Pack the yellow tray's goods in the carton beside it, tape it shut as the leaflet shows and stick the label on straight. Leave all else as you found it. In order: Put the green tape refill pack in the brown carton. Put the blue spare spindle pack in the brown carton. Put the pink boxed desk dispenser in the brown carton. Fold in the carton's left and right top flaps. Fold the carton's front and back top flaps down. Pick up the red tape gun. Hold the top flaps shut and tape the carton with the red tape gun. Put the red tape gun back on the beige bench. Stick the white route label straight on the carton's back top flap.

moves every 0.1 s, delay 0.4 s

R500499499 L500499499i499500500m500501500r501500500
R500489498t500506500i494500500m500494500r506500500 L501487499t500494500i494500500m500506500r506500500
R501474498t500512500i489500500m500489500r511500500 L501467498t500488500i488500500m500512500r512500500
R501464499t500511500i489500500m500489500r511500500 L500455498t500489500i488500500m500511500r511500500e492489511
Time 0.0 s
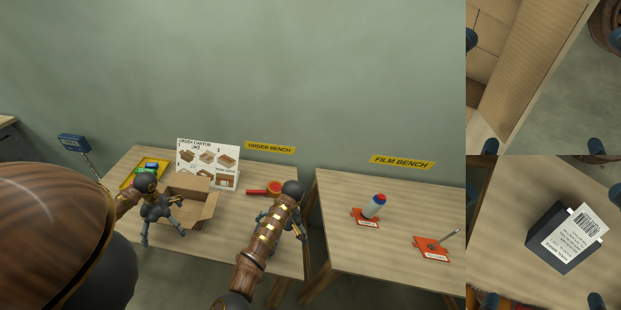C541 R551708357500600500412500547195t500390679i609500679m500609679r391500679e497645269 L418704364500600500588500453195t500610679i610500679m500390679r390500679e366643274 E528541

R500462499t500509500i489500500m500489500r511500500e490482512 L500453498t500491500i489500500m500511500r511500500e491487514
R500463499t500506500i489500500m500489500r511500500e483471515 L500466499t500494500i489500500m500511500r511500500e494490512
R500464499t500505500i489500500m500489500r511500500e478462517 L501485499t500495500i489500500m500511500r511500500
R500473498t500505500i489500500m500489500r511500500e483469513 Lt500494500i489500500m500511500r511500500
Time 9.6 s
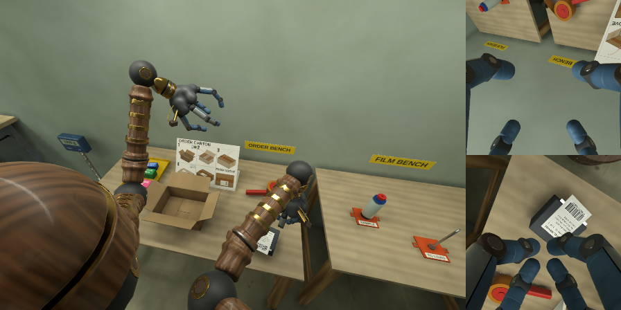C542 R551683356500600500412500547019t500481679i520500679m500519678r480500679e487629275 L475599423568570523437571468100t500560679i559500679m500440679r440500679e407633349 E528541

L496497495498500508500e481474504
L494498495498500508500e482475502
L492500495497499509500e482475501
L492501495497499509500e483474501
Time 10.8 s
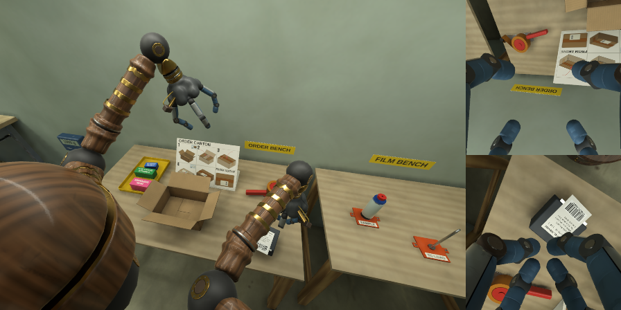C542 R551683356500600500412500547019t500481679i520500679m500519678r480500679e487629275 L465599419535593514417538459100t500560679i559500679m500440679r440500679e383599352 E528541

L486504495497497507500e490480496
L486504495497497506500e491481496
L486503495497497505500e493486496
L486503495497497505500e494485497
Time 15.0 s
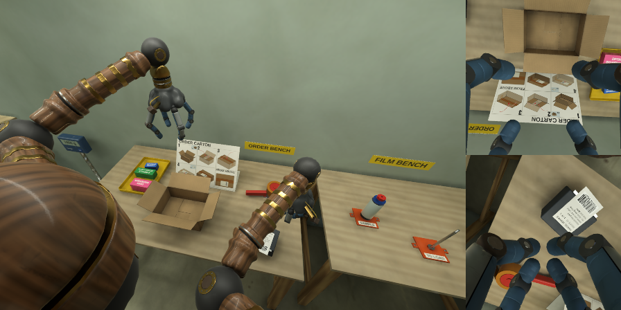C542 R558678362501600508410498543019t500481679i520500679m500519678r480500679e492630279 L438609413500600500420500440100t500560679i559500679m500440679r440500679e368572343 E528541

R521478511507495497500e514503509
R522476511508494497500e516504510
R522474511508494497500e518504510
R523473510508494496500e519505509
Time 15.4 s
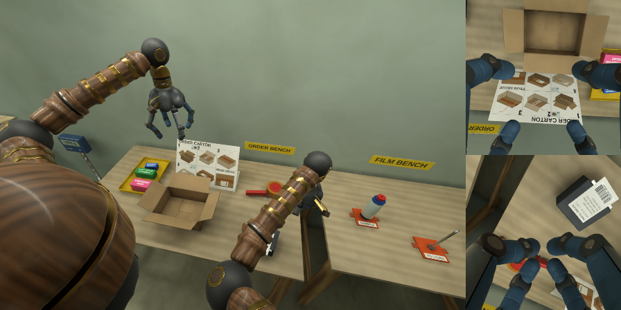C542 R566670368503599517407496537019t500481679i520500679m500519678r480500679e497632282 L438609413500600500420500440100t500560679i559500679m500440679r440500679e368572343 E528541

R524472510508493495500e519504509
R524471510509492495500e520505509
R524469509509491494500e522505509
R523469507509491493500e523506508
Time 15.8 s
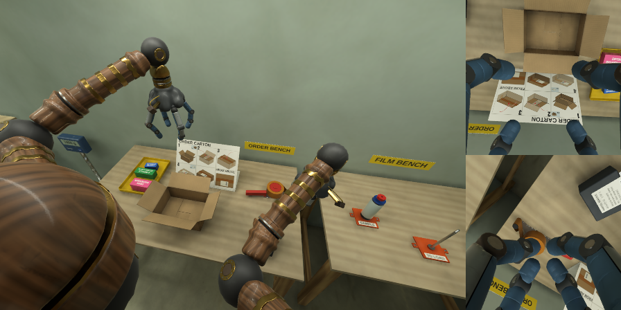C542 R576659374506596528404498528019t500481679i520500679m500519678r480500679e505633287 L437609413500600500420500440100t500560679i559500679m500440679r440500679e368572343 E528541

R522468507509490493500e524506507
R521467506508489492500e525506507
R520467504508489491500e525506506
R519467503508488490500e526507505
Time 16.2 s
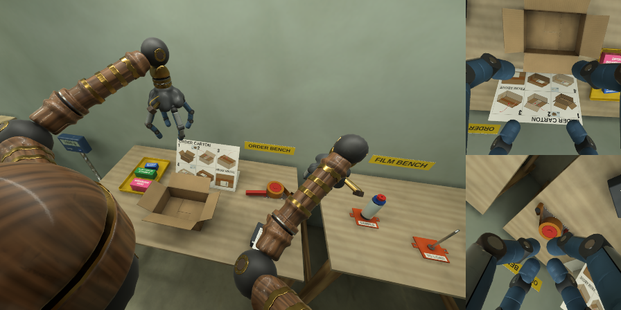C542 R587645379510591541401504515019t500481679i520500679m500519678r480500679e514636290 L437609413500600500420500440100t500560679i559500679m500440679r440500679e368572342 E528541

R517466503508487489500e527507504
R515468501507487488500e527508503
R513469499507487488500e527508502
R511470498506486488500e528508501
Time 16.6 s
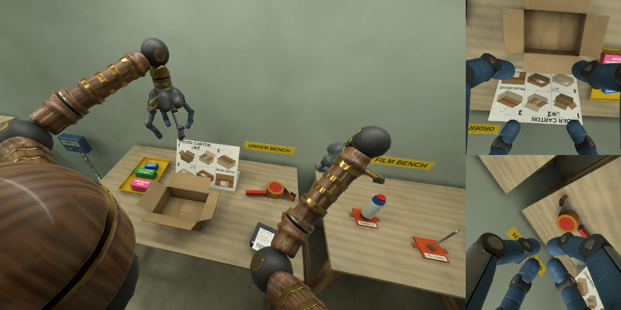C542 R595630382514584553402517498019t500481679i520500679m500519678r480500679e526639293 L437609413500600500420500440100t500560679i559500679m500440679r440500679e368572342 E528541

R508473498505485487500e529508499
R504477498505485487500e529509497
R501482499504486488500e528510495
R497489502504488491500e528511493
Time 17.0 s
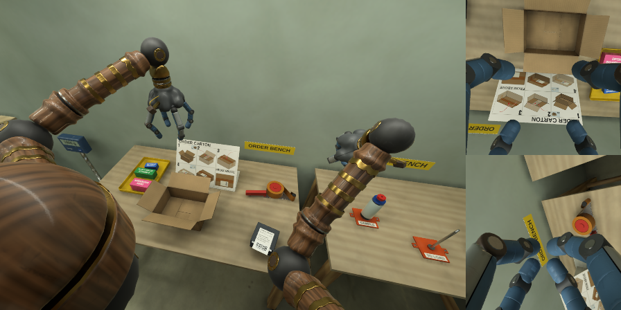C542 R601616383517575563409537481019t500481679i520500679m500519678r480500679e538642294 L437609413500600500420500440100t500560679i559500679m500440679r440500679e368572342 E528541

R492498506503489495500e528512491
R489508509502491499500e528513488
R486516510501493503500e527513486
R484521509500494506500e526513485
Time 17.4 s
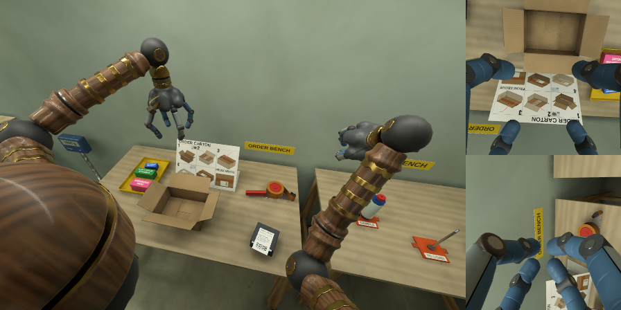C542 R602608384517569570422552467019t500481679i520500679m500519678r480500679e548645293 L437609413500600500420500440100t500560679i559500679m500440679r440500679e367572342 E528541

R484522508499495508500e526511486
R485521506499496511500e525509487
R487519505500498515500e524507488
R488516504499499517500e524505489
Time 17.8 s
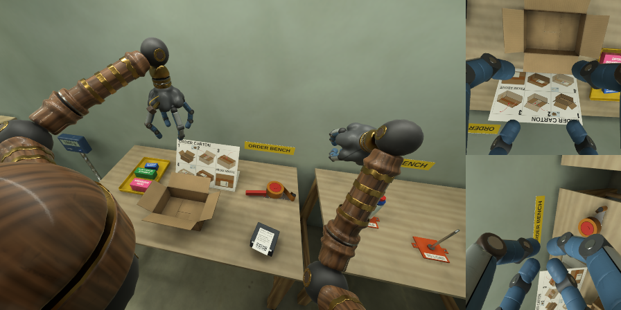C542 R594614389507569572427553457019t500481679i520500679m500519678r480500679e563652287 L437609413500600500420500440100t500560679i559500679m500440679r440500679e367572342 E528541

R488515503498500519500e525503490
R489515501497501520500e524503489
R490517498496502521500e523503489
R490517495494502521500e522503488
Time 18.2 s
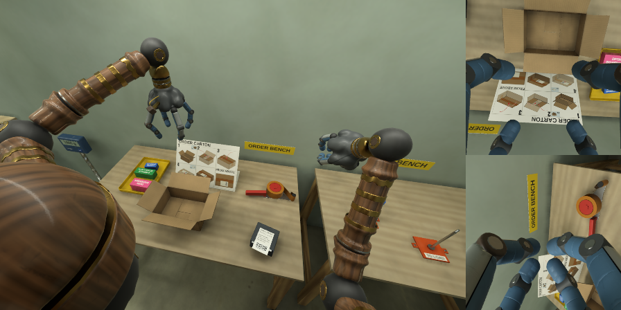C542 R588622392493570571421540454019t500481679i520500679m500519678r480500679e571655282 L437609413500600500420500440100t500560679i559500679m500440679r440500679e367572342 E528541

R490517493493503521500e522503488
R491514492492503522500e521502488
R492509491492503521500e522499490
R494498492492503520500e524494493
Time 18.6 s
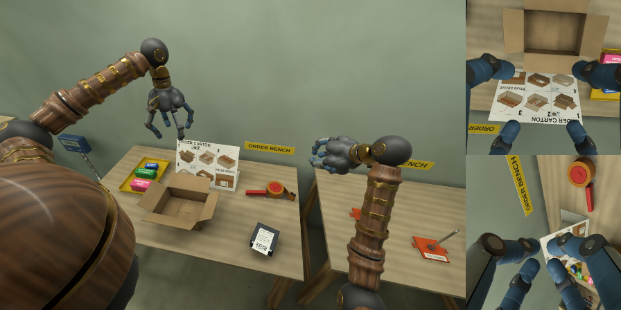C542 R582629393474569567412512454019t500481679i520500679m500519678r480500679e581657277 L437609413500600500420500440100t500560679i559500679m500440679r440500679e367572342 E528541

R496487493492503518500e527489498
R499476493493502515500e532484503
R501469493494502513500e535479505
R503466492493502512500e537475505
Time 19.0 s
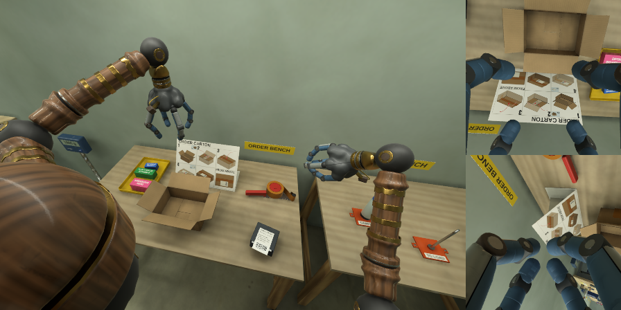C542 R577635389457566561411480459019t500481679i520500679m500520679r480500679e590658271 L437609413500600500420500440100t500560679i559500679m500440679r440500679e367572342 E528541

R504467489492502510500e538472503
R505470487491502509500e537472501
R507474485490502509500e536471499
R508478483489503508500e535472496
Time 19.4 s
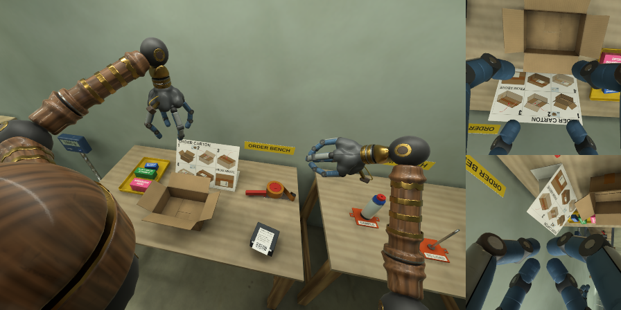C542 R576622386444562555417455467019t500481679i520500679m500520679r480500679e608650271 L437609413500600500420500440100t500560679i559500679m500440679r440500679e367572342 E528541

R509482482488503507500e534472494
R509486481487503507500e533471492
R511488480486504506500e531472490
R512491479486505506500e528473489
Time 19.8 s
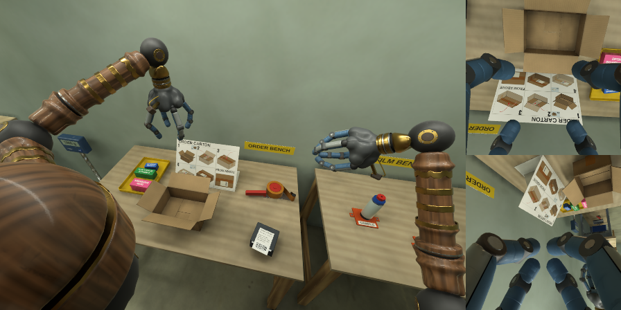C542 R577613381439562549422442477019t500481679i520500679m500520679r480500679e620641270 L437609413500600500420500440100t500560679i559500679m500440679r440500679e367572342 E528541

R512493479485505506500e527473487
R513495479485505505500e525473487
R514497479485506504500e523475486
R514498478485506504500e521476485
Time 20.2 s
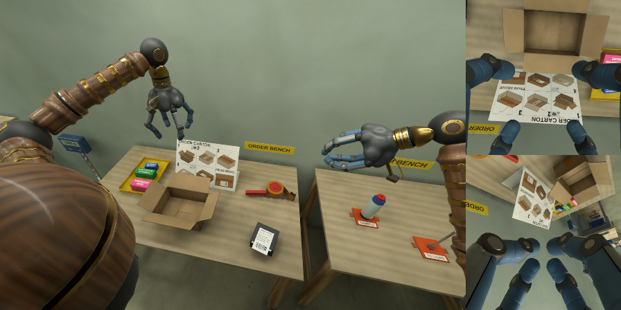C542 R582607371436566539428431497019t500481679i520500679m500520679r480500679e637627264 L437609413500600500420500440100t500560679i559500679m500440679r440500679e367572342 E528541

R514499478486506504500e520476484
R514500479486506504500e518477484
R513500480486507504500e515480485
R513500481487507503500e514480485
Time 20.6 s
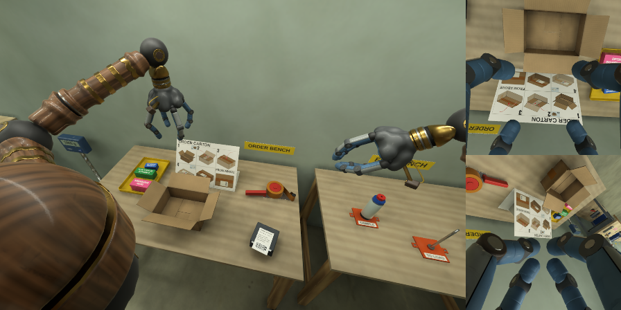C542 R587606362434569529433428520019t500481679i520500679m500520679r480500679e648616256 L436609413500600500420500440100t500560679i559500679m500440679r440500679e367572342 E528541

R513501481487506503500e513480486
R513501481488506503500e511482487
R512501482489506503500e509485487
R511501483489506503500e508485489
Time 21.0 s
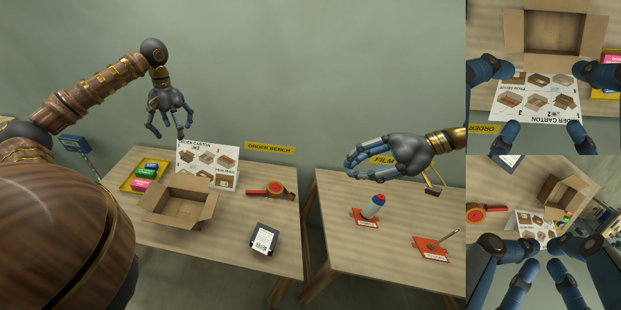C542 R593607354433571522441431542019t500481679i520500679m500520679r480500679e655607248 L436609413500600500420500440100t500560679i559500679m500440679r440500679e367572342 E528541

R511501485490506502500e507485490
R510500486491505502500e506487491
R509500487492504502500e505488492
R507501488493504502500e504490494
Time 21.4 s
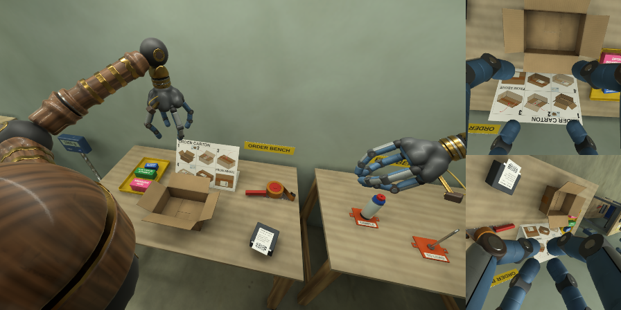C542 R598608346432571516449438560019t500481679i520500679m500520679r480500679e660600240 L436609413500600500420500440100t500560679i559500679m500440679r440500679e366572343 E528541

R506500489494504501500e503493495
R506500491495503501500e503492495
R505500493496502501500
R504500494497502501500
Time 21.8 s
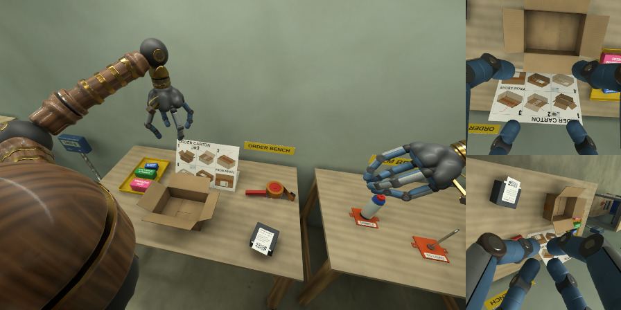C542 R602609341430571512456445571019t500481679i520500679m500520679r480500679e663595235 L436609413500600500420500440100t500560679i559500679m500440679r440500679e366572343 E528541

R502500495498502500500
R501499497499501500500
hold
hold
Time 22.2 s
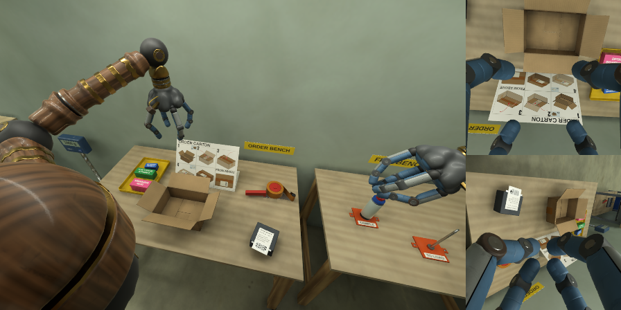C542 R604609338430571510460449576019t500481679i520500679m500520679r480500679e664593233 L436609413500600500420500440100t500560679i559500679m500440679r440500679e366572343 E528541

R500500498
R500501498 L501500498
R500504498e500502503 L501504498e503505503
R500509498e500507503 L500508498e503510503
R501513498e500513503 L500512499e503514503
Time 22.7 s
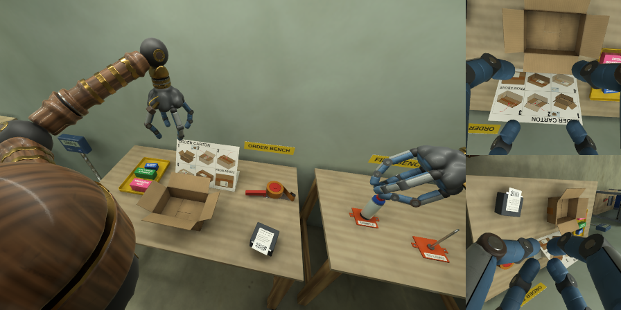C542 R604609338430571510460450577019t500481679i520500679m500520679r480500679e664593232 L436609413500600500420500440100t500560679i559500679m500440679r440500679e366572343 E528541

R501516499e500517504 L500516499e503517503
R500520499e499521504 L500520498e503521503
R500523498e498523503 L500523498e502523502
R500521498e499520502 L501521498e502520502
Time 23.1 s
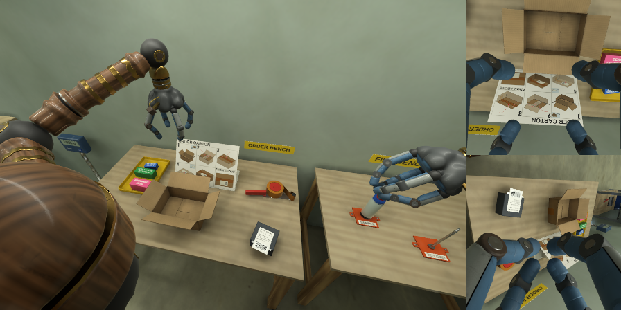C541 R604609338430571510460450577019t500481679i520500679m500520679r480500679e664593232 L436609413500600500420500440100t500560679i559500679m500440679r440500679e367573343 E528541

R500520498e499520503 L501519498e503519503
R500518498e499519504 L500516498e503518503
R500516498e500517504 L500515498e503517503
R501519498e500519503 L500519499e503520503
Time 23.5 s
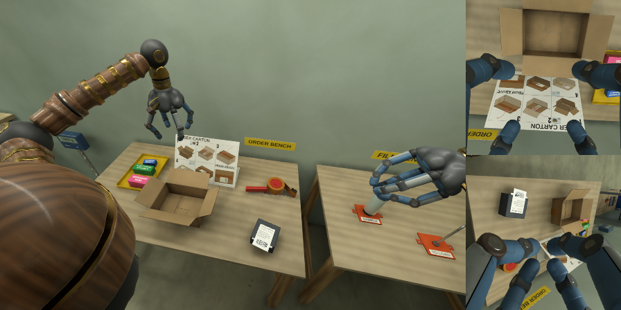C542 R604610338430571510460450577019t500481679i520500679m500520679r480500679e664594232 L436611413500600500420500440100t500560679i559500679m500440679r440500679e366574342 E528541

R501521498e499521503 L500521499e503522503
R500518499e499518504 L501517498e503518503
R500516499e500517504 L501515498e502516503
R500519498e500519503 L500518498e502519503
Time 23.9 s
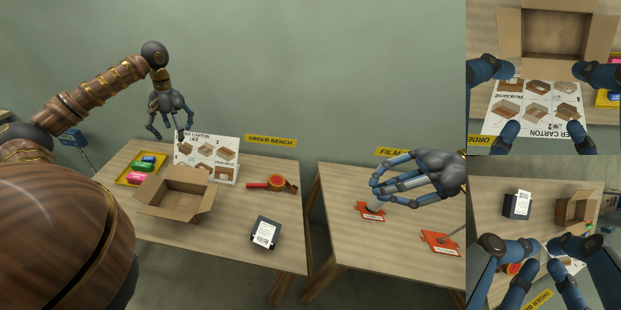C542 R604610338430571510460450577019t500481679i520500679m500520679r480500679e664594232 L436610413500600500420500440100t500560679i559500679m500440679r440500679e366574343 E528541

R500521498e499521503 L500520498e502522503
R500518498e499519503 L500517498e503519503
R500516498e499517503 L500516499e503517503
R500514498e500515504 L500514499e503515503
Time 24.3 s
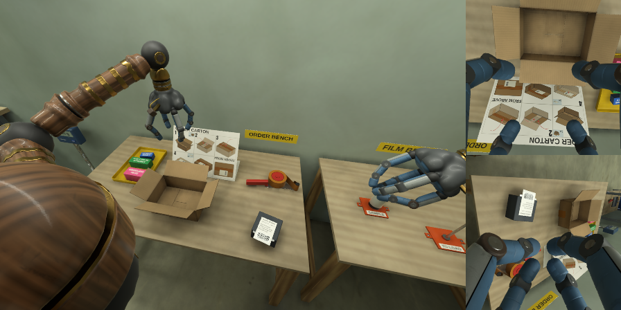C542 R604610338430571510460450577019t500481679i520500679m500520679r480500679e664594232 L437610413500600500420500440100t500560679i559500679m500440679r440500679e366574343 E528541

R501518499e500518504 L501518498e502518503
R501521499e499522504 L501520498e502522503
R500519498e499521503 L500519499e503521503
R500517498e500518503 L500516499e502518503
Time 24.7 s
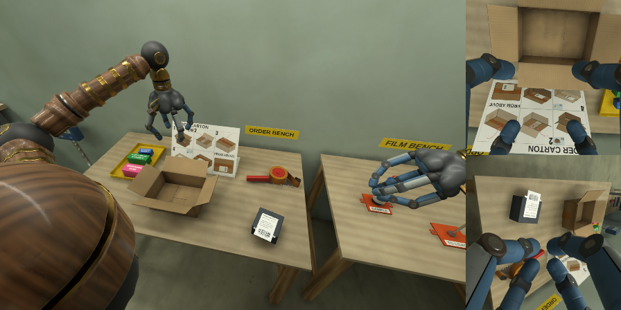C542 R604611338430571510460450577019t500481679i520500679m500520679r480500679e664595232 L436611413500600500420500440100t500560679i559500679m500440679r440500679e367574343 E528541

R500519498e500519503 L500519498e502520502
R500521498e499521503 L500521498e502522502
R500518499e499519503 L500518498e502519503
R500517499e499518503 L501516498e502518503
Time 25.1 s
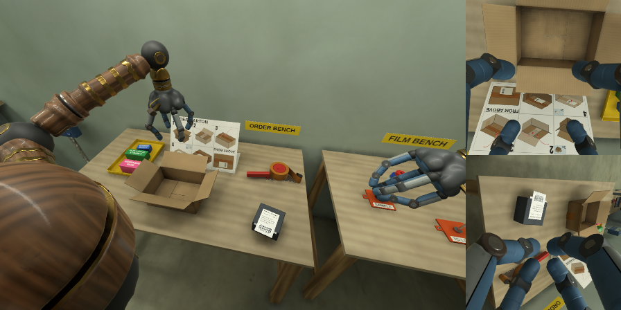C542 R604610338430571510460450577019t500481679i520500679m500520679r480500679e664594232 L436610413500600500420500440100t500560679i559500679m500440679r440500679e367573343 E528541

R500516498e500517503 L501515498e503516503
R501518498e500519503 L500518499e502519503
R501520499e500521503 L500520499e502521503
R500519499e500520504 L500518499e503520503
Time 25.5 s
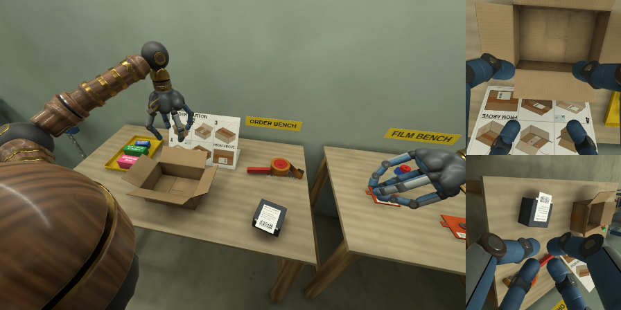C542 R604611338430571510460450577019t500481679i520500679m500520679r480500679e664594232 L436611413500600500420500440100t500560679i559500679m500440679r440500679e367573343 E528541

R500514499e500517504 L500513499e503517503
R500510498e500512503 L500509498e503512503
R500505498e499507503 L500505498e501507503
Re499503503
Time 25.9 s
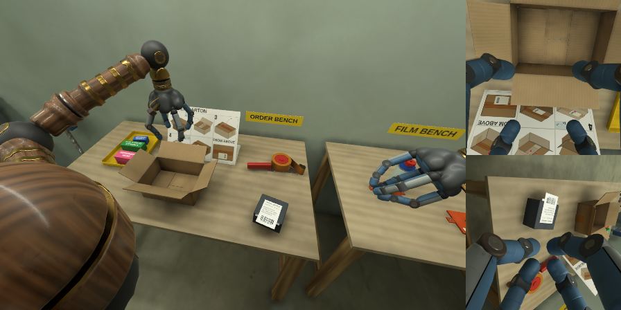C541 R604610338430571510460450577019t500481679i520500679m500520679r480500679e664593232 L437610413500600500420500440100t500560679i559500679m500440679r440500679e367573343 E528541

hold
hold
hold
B500503500
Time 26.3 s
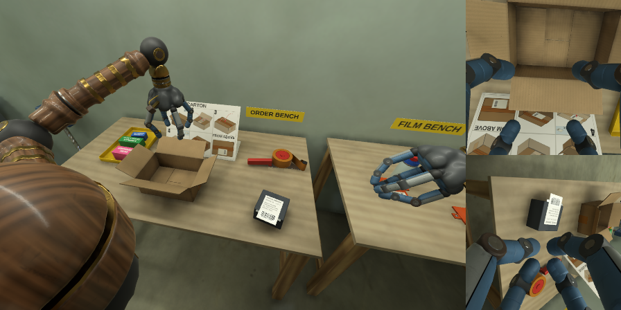C542 R604608338430571510460450577019t500481679i520500679m500520679r480500679e664592232 L436608413500600500420500440100t500560679i559500679m500440679r440500679e367572343 E528541

B499508499
R499500499 B498516498
B498524498
B497532498
B496538497
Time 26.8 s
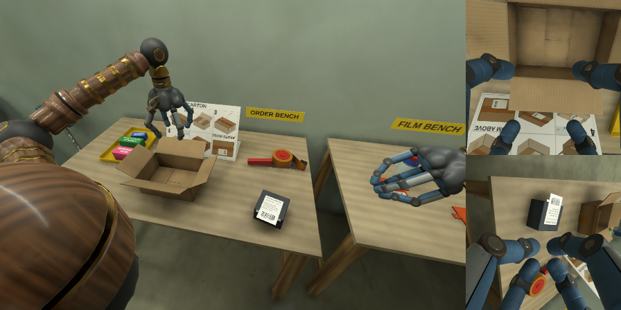C541 R604608338430571510460450577019t500481679i520500679m500520679r480500679e663592233 L436608413500600500420500440100t500560679i559500679m500440679r440500679e366572344 E528541

B496544496
B495549496
B495553496
B495557495
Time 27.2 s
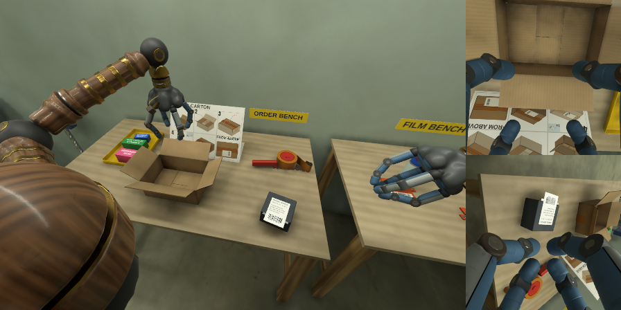C541 R604609338430570510461450577019t500481679i520500679m500520679r480500679e663592233 L436608413500600500420500440100t500560679i559500679m500440679r440500679e366572343 E528541

B494560495
B494562495
B494564495
B494564494
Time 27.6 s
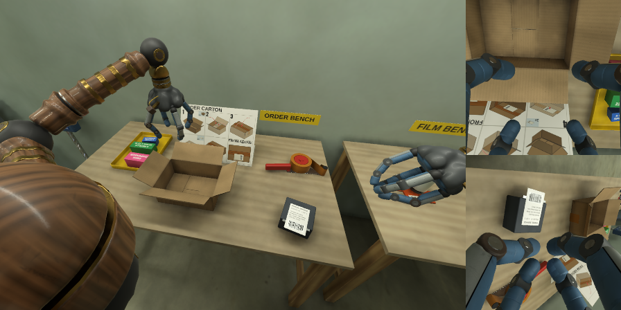C541 R604608338430571510461450577019t500481679i520500679m500520679r480500679e661592234 L436608413500600500420500440100t500560679i559500679m500440679r440500679e364572345 E528541

B494563494
B494561495
B494559496
B495556496
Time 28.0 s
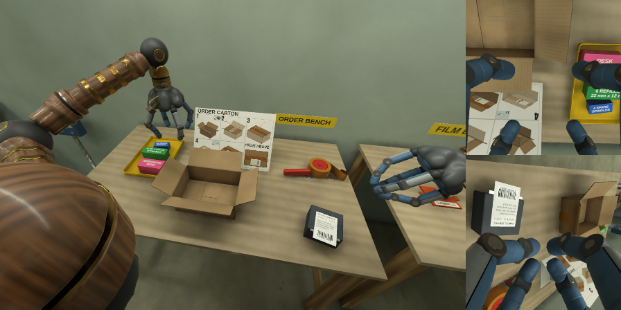C541 R604608338430571510460450577019t500481679i520500679m500520679r480500679e664592233 L436608413500600500420500440100t500560679i559500679m500440679r440500679e367572343 E528541

B495551495
B496546496
B496541497
B497534497
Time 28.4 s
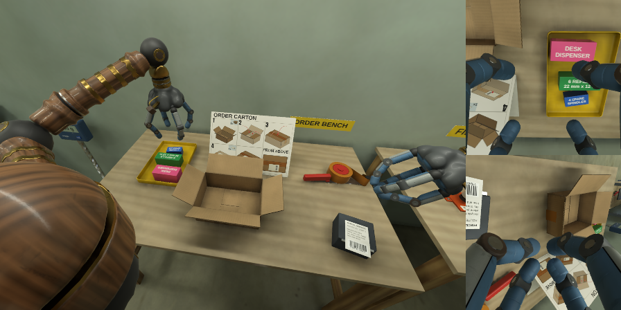C542 R604609338430571510460450577019t500481679i520500679m500520679r480500679e664592232 L437609413500600500420500440100t500560679i559500679m500440679r440500679e367572343 E528541

B497527497
B498520498
B499513499
B500506500
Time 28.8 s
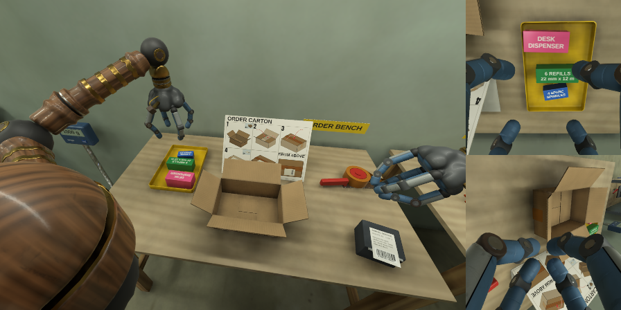C542 R604609338430571510460450577019t500481679i520500679m500520679r480500679e663592232 L437609413500600500420500440100t500560679i559500679m500440679r440500679e366572344 E528541

hold
hold
hold
hold
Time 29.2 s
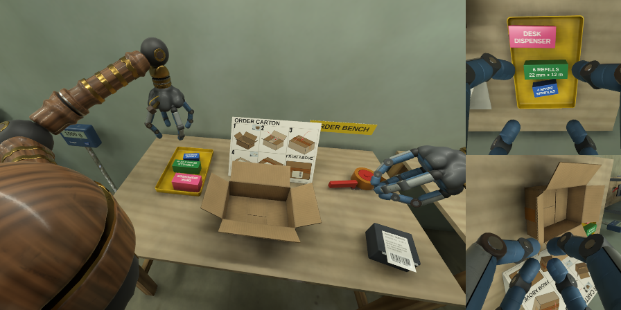C542 R604608338430571510460450577019t500481679i520500679m500520679r480500679e665592232 L437609413500600500420500440100t500560679i559500679m500440679r440500679e368572343 E528541

hold
hold
hold
hold
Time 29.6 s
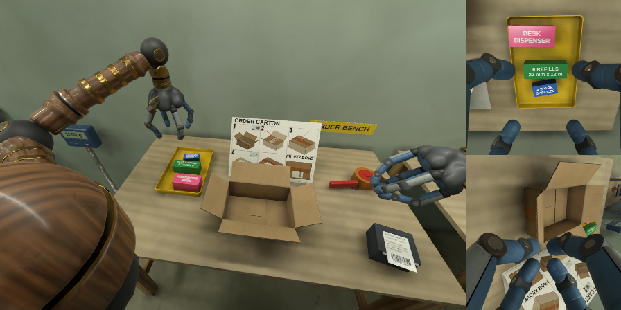C541 R604609338430571510461450577019t500481679i520500679m500520679r480500679e664592233 L436608413500600500420500440100t500560679i559500679m500440679r440500679e366572343 E528541

E493501
E472505
E446510
E430514
E435513
